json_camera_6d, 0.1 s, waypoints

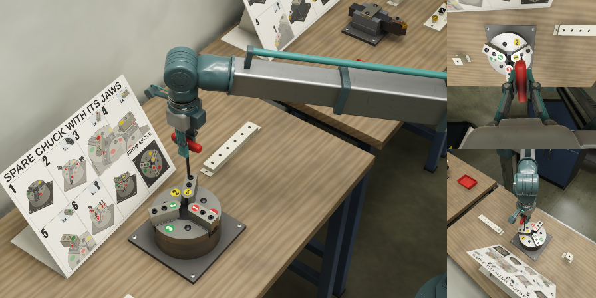R -83 -4 1581, 1 69 72, 57 -60 57, 14. Base. Camera 1390, -1 -70 -72
{"arm": {"position": [-0.083, -0.004, 1.581], "rotation": [-0.824, -0.401, 0.399, 0.566, -0.597, 0.569], "gripper": 0.014}, "base": [0.000, 0.000, 0.000]}

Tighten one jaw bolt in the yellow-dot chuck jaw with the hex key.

{"arm": {"position": [-0.084, -0.004, 1.581], "rotation": [-0.868, -0.352, 0.350, 0.496, -0.628, 0.600], "gripper": 0.000}, "base": [0.000, 0.000, 0.000]}
